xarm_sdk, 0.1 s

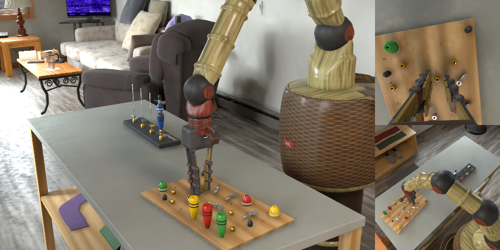R 633 196 37, -1 0 -100, -100 -9 1, 24. Base. Camera 1149 1339 628, -37 -88 -31, -92 39 -3
arm.set_servo_cartesian([632.5, 196.0, 36.5, 179.6, -0.2, -84.8])
arm.set_gripper_position(155)
base.move(0.0, 0.0, 0.0)

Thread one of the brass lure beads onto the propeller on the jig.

arm.set_servo_cartesian([632.6, 195.4, 31.7, 179.8, -0.1, -84.8])
